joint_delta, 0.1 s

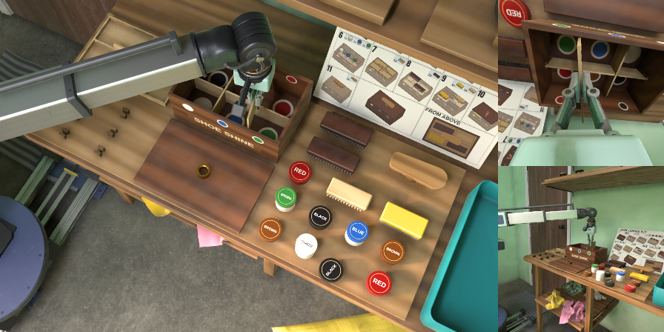R joints -42 96 232 200 0 -96 121, 709 595 148, 0 1 -100, -98 -19 0, 3. Torso joints 588. Base. Camera 986 93 1236, -19 31 -93, 88 47 -2

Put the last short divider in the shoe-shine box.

R499492498499500508571497
